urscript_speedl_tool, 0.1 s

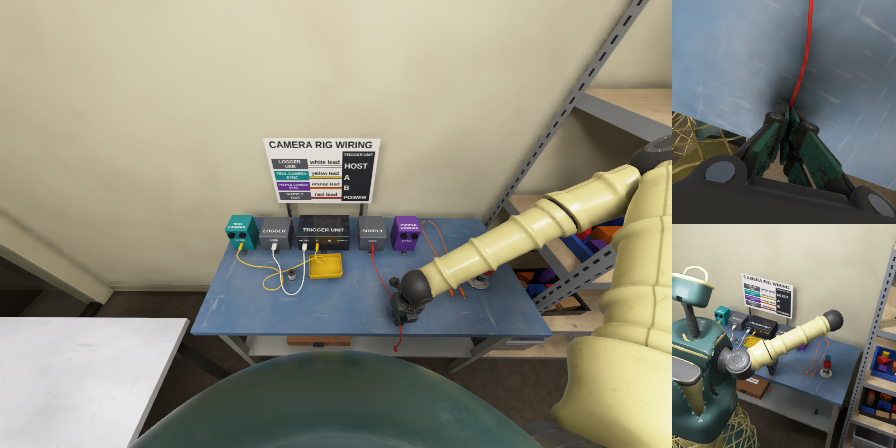R 208 755 302, -1 100 7, 99 0 11, 2. Base. Camera 780, 0 72 70, 100 0 0

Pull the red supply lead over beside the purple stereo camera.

speedl(in_tool([0.099, 0.043, -0.110, 0.02, 0.10, -0.09]), a=5)
rq_move(255)
set_base([0.000, 0.000, 0.00])
